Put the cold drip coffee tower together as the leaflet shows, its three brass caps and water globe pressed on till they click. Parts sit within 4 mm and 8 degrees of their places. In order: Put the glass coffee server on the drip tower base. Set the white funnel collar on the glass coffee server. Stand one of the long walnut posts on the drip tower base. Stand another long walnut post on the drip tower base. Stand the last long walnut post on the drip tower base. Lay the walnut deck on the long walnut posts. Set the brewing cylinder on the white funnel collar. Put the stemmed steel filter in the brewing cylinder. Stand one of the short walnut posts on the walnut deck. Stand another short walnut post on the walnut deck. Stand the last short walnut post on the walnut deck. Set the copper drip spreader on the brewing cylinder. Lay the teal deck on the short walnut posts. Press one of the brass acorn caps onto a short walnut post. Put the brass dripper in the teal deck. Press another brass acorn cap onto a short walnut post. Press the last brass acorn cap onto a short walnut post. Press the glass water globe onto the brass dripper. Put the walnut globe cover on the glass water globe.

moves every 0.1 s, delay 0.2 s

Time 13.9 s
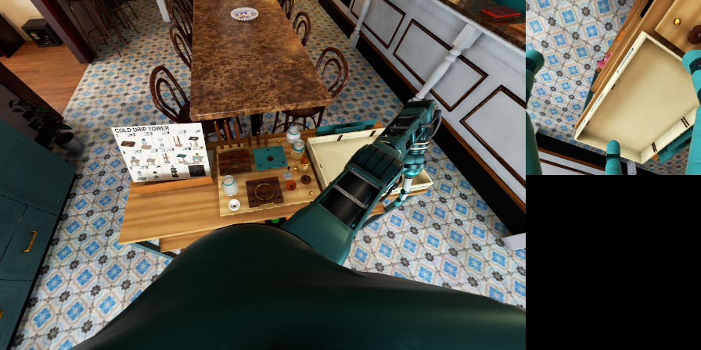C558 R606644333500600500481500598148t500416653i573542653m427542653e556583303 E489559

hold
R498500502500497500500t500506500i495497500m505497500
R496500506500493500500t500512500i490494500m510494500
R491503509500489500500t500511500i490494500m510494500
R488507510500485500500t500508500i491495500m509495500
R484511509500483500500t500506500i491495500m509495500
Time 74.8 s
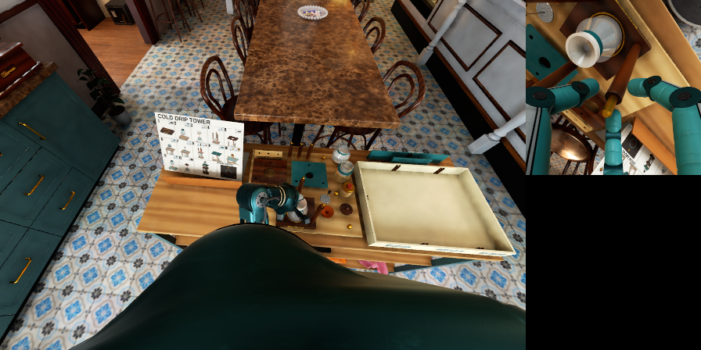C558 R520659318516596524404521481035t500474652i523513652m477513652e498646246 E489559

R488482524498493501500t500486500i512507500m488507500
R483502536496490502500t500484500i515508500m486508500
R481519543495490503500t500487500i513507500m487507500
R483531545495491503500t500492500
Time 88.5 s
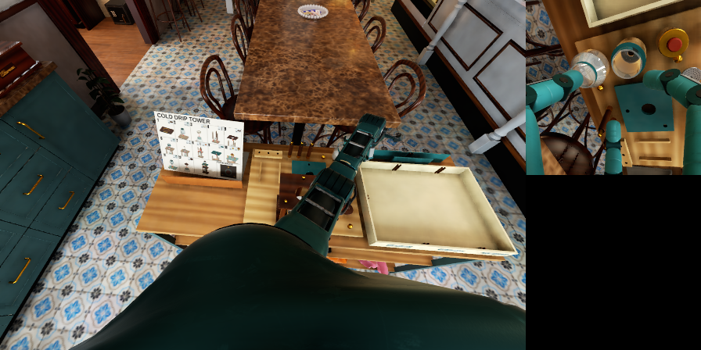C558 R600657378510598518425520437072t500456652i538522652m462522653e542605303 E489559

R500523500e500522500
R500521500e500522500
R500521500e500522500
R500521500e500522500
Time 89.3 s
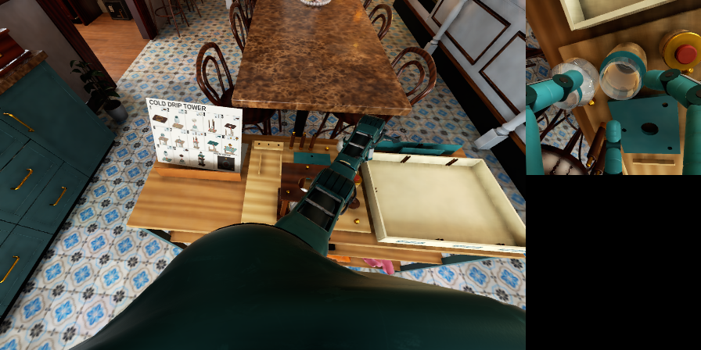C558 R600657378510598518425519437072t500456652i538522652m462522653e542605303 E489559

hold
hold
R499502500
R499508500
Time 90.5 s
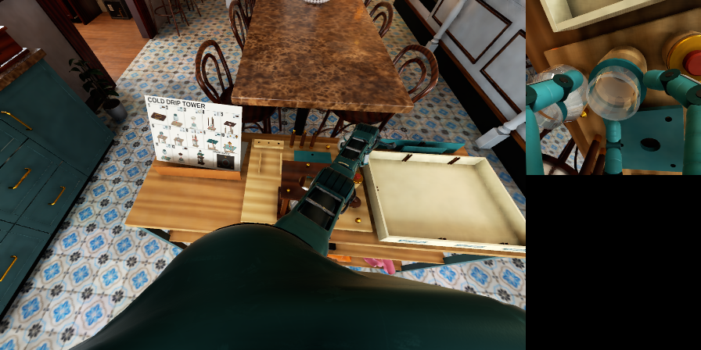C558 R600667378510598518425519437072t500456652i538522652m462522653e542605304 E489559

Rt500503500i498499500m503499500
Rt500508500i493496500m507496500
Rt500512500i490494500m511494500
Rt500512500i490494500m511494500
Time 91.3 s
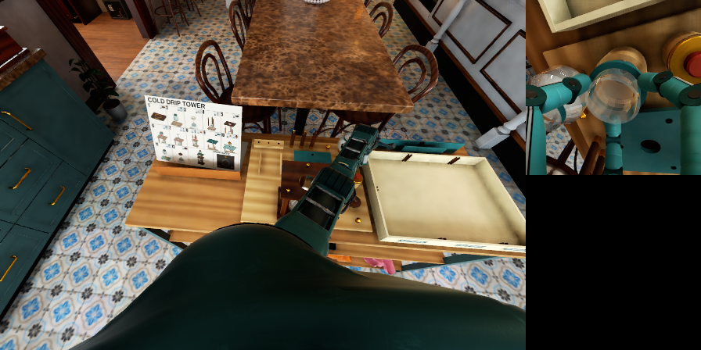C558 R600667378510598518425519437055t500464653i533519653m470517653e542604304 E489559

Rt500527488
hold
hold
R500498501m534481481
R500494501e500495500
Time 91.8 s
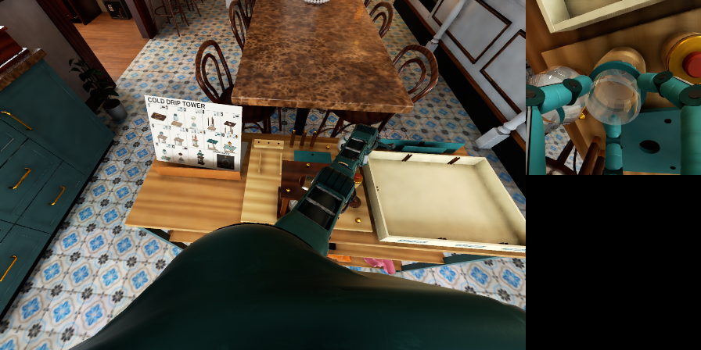C558 R600667378510598518425519437053t500466651i532519653m471517652e542604304 E489559

R500487501e500488500
R500479501e500482500
R500474500e499481499
R500471501e499480499
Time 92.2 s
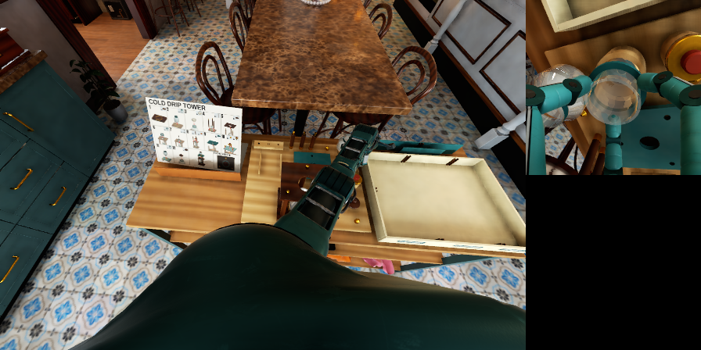C558 R600667378510598517425519437053t500466651i532519653m471517652e542605304 E489559

R500474501e499480499
R500477501e499480500
R500480499i467481481m535481480e500480499
R500479499e500479500
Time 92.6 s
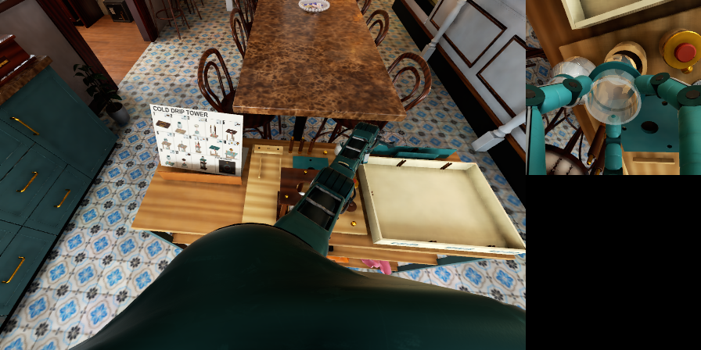C558 R600665378510598518425519437051t500466651i529517651m471517652e542606304 E489559

R500478499e500478500
R500476499e500478500
R500477500e500478500
R499478500e500479500
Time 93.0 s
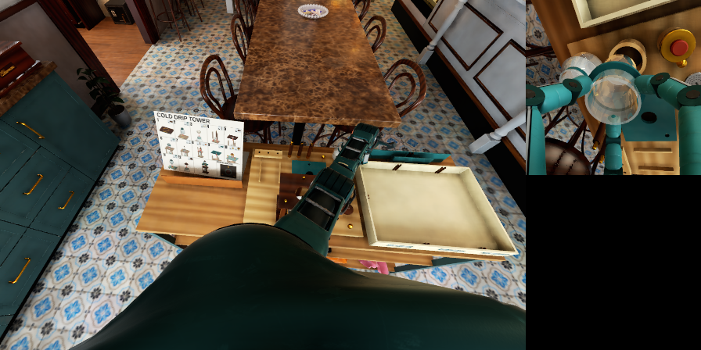C558 R600666378510598518425519437051t500466651i529517651m471517652e541606303 E489559

R499479500e500478500
R500477500e500478500
R500478499e500478500
R500481499e500477501
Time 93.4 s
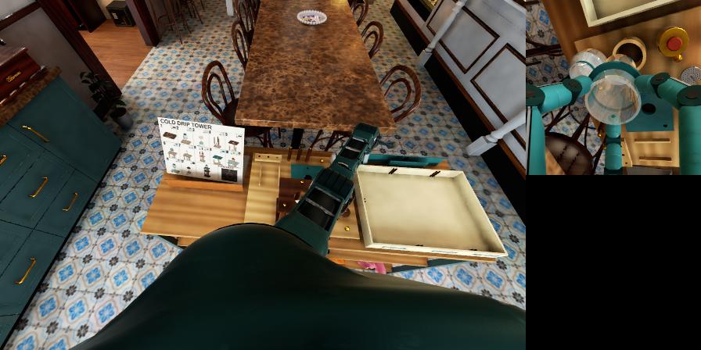C558 R600666378510598518425519437051t500466651i529517651m471517652e541606303 E489559

R500489500e500481501
R500495500e500490501
Re500498500
hold
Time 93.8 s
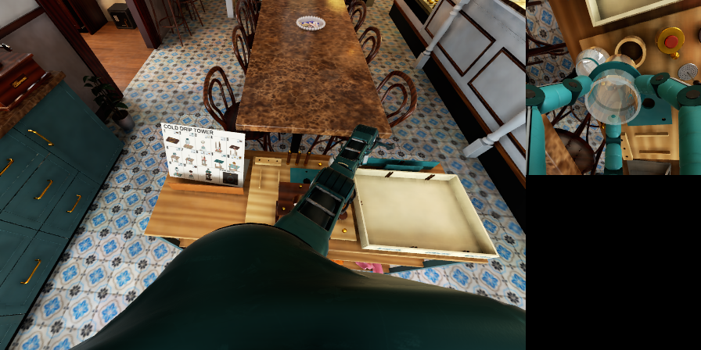C558 R600667378510598518425519437051t500466651i529517651m471517652e542605304 E489559

hold
hold
R494490495
R487481490500501500500
R478477483
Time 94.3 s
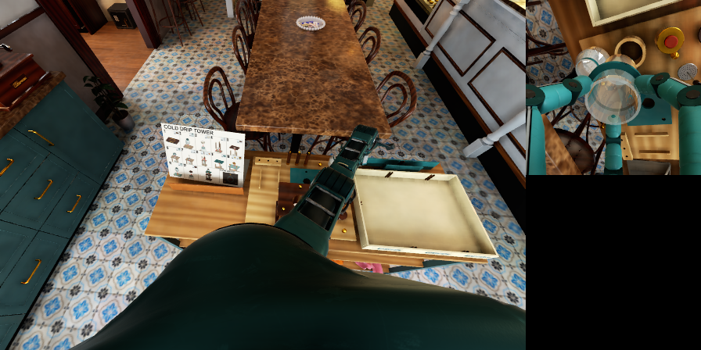C558 R600667378510598518425519437051t500466651i529517651m471517652e542605304 E489559

R471476477499502500500
R465477472499503500500
R461477469499504500500
R459480467499504501500
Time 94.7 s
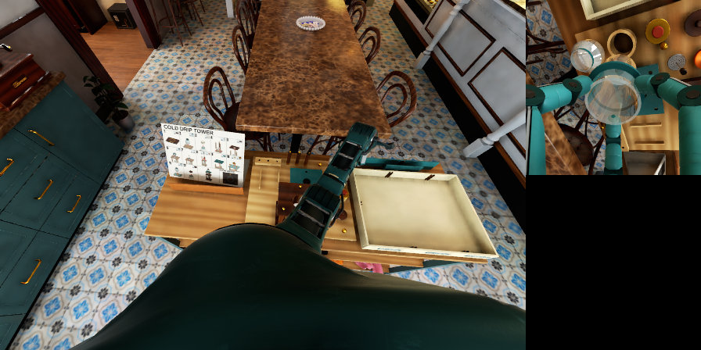C558 R592659371511598518424520439051t500466651i529517651m471517652e535617297 E489559

R459482467499504501500
R459484466499504501500t500526489i467482481m534479480
R458485466499504501500
R457487466499503501500
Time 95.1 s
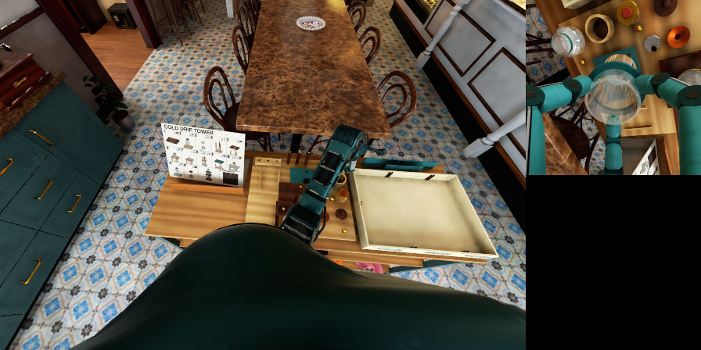C558 R576650358512598517420520443051t500466651i529517651m471517652e525629288 E489559

R457489466498503501500i467482481m534479480
R457492465i467482481m534479480
R457495465i467482481m534479480
R460500467i467482481m534479480
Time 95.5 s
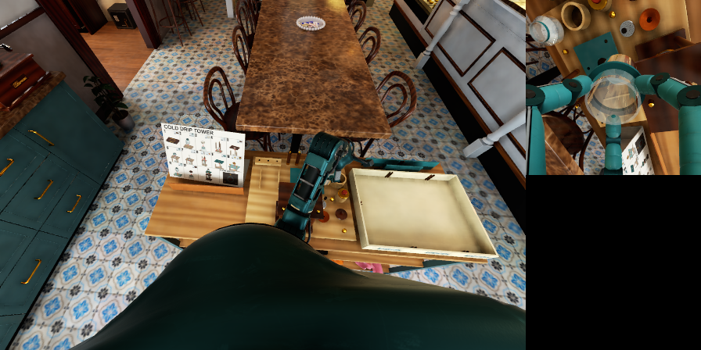C558 R559645344513598517418520447051t500466651i529517651m471517652e515636281 E489559

R463503470i467483481m534479480
R471508477499499501500i467483481m533479480
R481511485i467483481m533479480
R491509493i467483481m533479480
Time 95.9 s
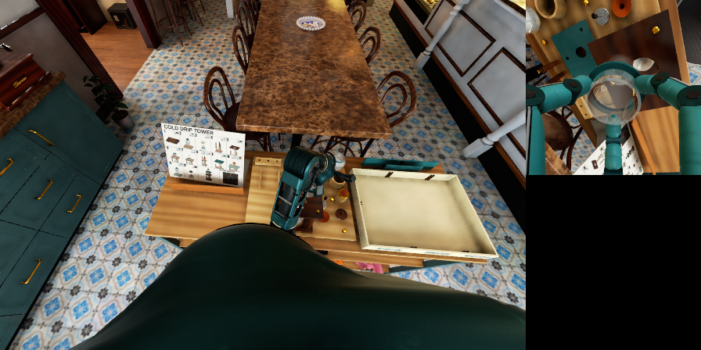C558 R542644330513598516417519447051t500466651i529517651m471517652e507641271 E489559

R496504498i467483481m533478480
R499501500i467483481m533478480
Ri467483481m533478480
Ri467483481m533478480
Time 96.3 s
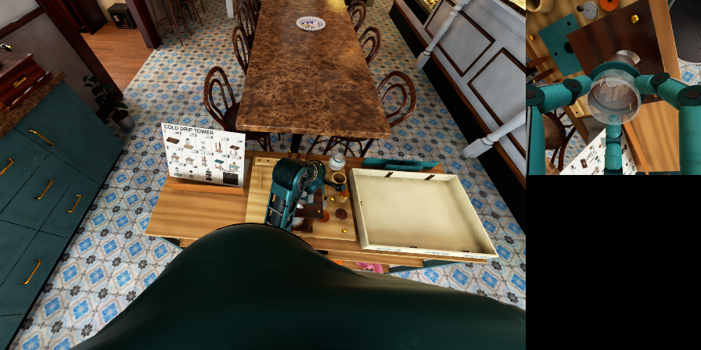C558 R537647326512598516418519446051t500466651i529517651m471517652e504643266 E489559

R500501499498500501500i467483481m533478480
R500503500496500501500i467483481m533478480
R501504501496500501500i467483481m533478479
R501505501496500502500i467483481m533478479
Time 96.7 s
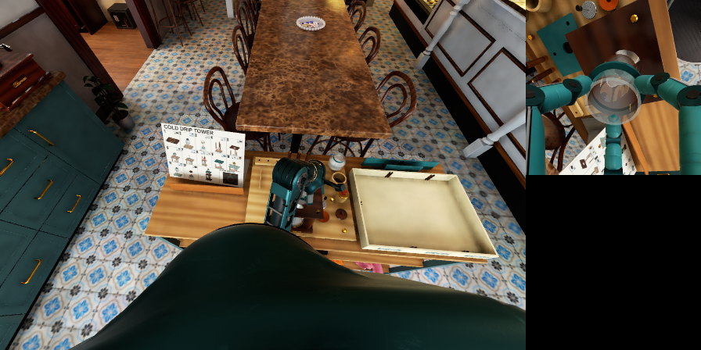C558 R537648326511598514417517446051t500466651i529517651m471517652e504643266 E489559

Ri467483481m533478479
Ri467483481m533478479
Ri467483481m533478479
Ri467483481m533478479
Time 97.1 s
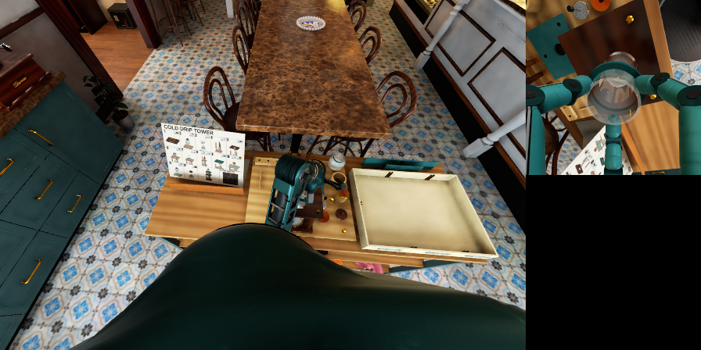C558 R537650326509599509417512445051t500466651i529517651m471517652e505643268 E489559

Ri467483481m533477479
R500501500499500500500i467483481m533477479
R500503501i467483482m533477479
R500505501i467483482m533477479
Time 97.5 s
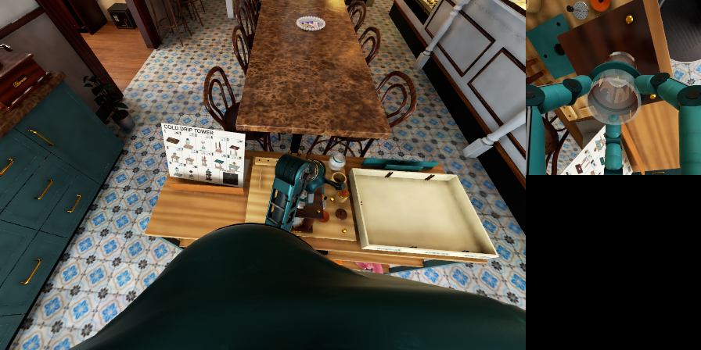C558 R537650326509599509417513445051t500466651i529517651m471517652e505643268 E489559

R500507500500500499500i467483482m533477479
R499509499i467483482m533477479
R499510499i467483482m533477479
R500514500i467483482m533477479
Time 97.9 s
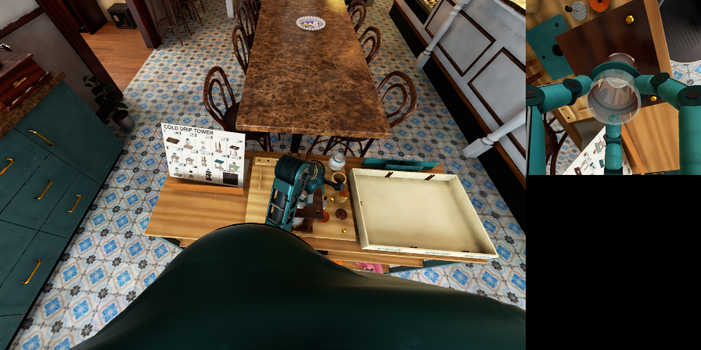C558 R537652326509599508417512445051t500466651i529517651m471517652e504643267 E489559

R500518500i467483482m533477479
R500521500i467484482m533477479
R500522500i467484482m533477479
R500520500i468484482m534477478
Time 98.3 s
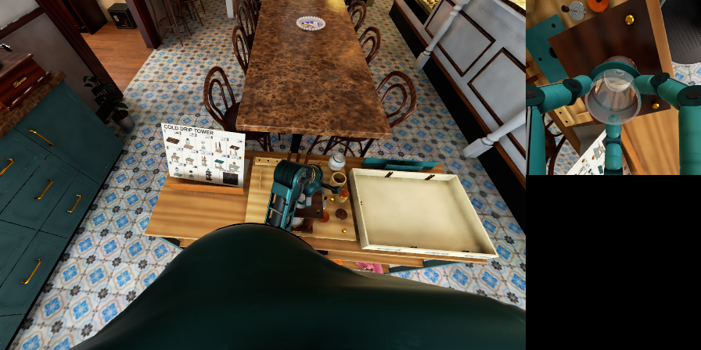C558 R537658326510599508417513445051t500466651i529517651m471517652e503644262 E489559

R500517499i468484482m534477478
R500513499i468484482m534477478
R500511500i468484482m534476478
R500506500i468484482m534476478
